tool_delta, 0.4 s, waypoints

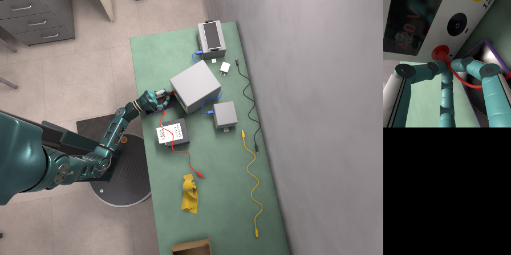R -128 1210 411, 70 54 47, -45 84 -30, 3, tips 0 -11 150, 13 8 150, -2 1 150. Base. Camera 1253, 0 98 19, 100 0 0

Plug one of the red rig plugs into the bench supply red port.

R502498505500500500504t500514493i479488487m522487482 B500500500
